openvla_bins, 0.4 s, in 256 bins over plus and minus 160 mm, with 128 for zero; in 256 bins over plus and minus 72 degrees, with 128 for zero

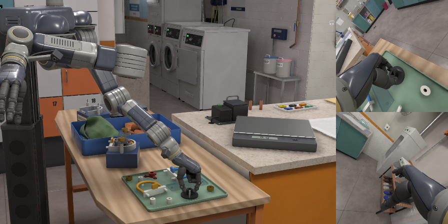R -364 14 1007, -1 100 -9, 14 -9 -99, 96, tips 15 -12 123, 21 106 124, 4 106 125, -13 107 122, -28 104 102. L 78 280 1553, -1 97 26, -100 -1 1, 9, tips 15 -30 124, 15 -64 125, 7 -44 71, -10 -40 63, -21 -39 56. Base. Camera 699, 1 -97 -26

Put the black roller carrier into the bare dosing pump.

128 128 128 128 128 128 255 128 128 128 128 128 128 128 128 128 128 128 128 128 128 128 129 96 122 128 128 128 0 128 128 128 128 128 128 128 128 126 128 128 126 128 128 126 128 128 128
